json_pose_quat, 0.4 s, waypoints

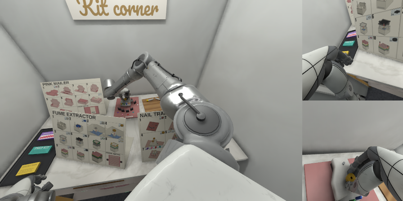R 715 -478 67, 1 0 -100, -4 -100 0, 18, tips 16 33 134, 26 67 136, 7 69 135, -11 46 60. L 469 134 133, 0 0 -100, -100 0 0, 104, tips 9 10 133, 25 -112 135, 6 -113 135, -11 -113 131. Base. Head -53 41. Camera 107 -69 659, 45 -60 -66, -80 -61 0
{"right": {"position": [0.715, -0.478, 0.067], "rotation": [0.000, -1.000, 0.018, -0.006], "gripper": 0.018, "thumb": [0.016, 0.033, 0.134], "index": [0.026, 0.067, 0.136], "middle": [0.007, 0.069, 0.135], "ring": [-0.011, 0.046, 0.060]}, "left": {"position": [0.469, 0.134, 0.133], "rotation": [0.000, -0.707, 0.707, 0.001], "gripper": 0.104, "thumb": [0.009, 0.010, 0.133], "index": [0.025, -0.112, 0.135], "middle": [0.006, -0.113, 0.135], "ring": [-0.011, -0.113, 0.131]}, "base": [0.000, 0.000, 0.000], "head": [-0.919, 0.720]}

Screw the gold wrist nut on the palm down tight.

{"right": {"position": [0.714, -0.479, 0.067], "rotation": [-0.001, -1.000, 0.023, -0.002], "gripper": 0.020, "thumb": [0.016, 0.032, 0.134], "index": [0.026, 0.068, 0.136], "middle": [0.007, 0.070, 0.135], "ring": [-0.011, 0.045, 0.061]}, "left": {"rotation": [0.000, -0.707, 0.707, 0.002]}, "head": [-0.917, 0.721]}
